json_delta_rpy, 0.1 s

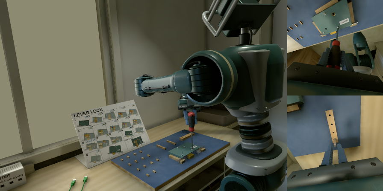R 464 -231 108, 0 0 -100, 100 4 0, 16. L 303 -26 195, -35 24 -91, -58 -81 0, 33. Base. Camera -350 806 550, 76 -62 -19, -64 -77 -7

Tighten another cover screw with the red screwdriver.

{"left": {"position": {"x": 4.5, "y": 2.0, "z": 3.0}, "rotation": {"roll": 0.0, "pitch": 0.0, "yaw": 5.1}, "grip": 0.00}}
